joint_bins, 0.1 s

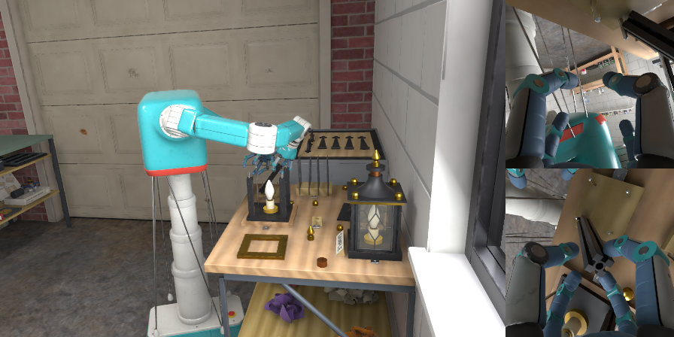R joints 67 51 -66 93 -67 82 -82, 413 -157 140, -36 38 -85, 57 -63 -52, 34, tips 0 -24 123, 27 0 122, 0 24 123, -22 0 122. L joints 50 19 -50 81 -75 87 38, 333 -24 101, -62 -55 -56, 78 -49 -38, 58, tips 0 27 123, 25 0 122, 0 -44 123, -61 0 123. Torso joints 523. Base. Camera 60 -1722 645, 15 94 -30, 98 -17 -6

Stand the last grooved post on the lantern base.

129 126 127 127 126 131 121 72 128 128 128 128 128 128 128 129 128 127 128 128 128 128 128 128 128 128 128 118 128 128 128 128 128 128 128 128 128 128 128 128 128 128 128 128
